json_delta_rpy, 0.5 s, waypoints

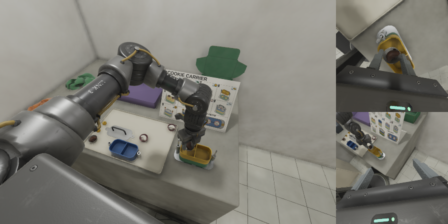R 433 -313 426, 45 55 -71, 77 -63 0, 110. L 484 95 112, 0 0 -100, 79 -61 0, 47. Base. Camera 123 34 710, 62 29 -73, 43 -90 0

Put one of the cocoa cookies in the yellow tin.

{"right": {"position": {"x": -0.1, "y": -0.3, "z": -0.1}}, "left": {"position": {"x": 0.2, "y": 0.6, "z": -38.7}, "grip": 0.41}}
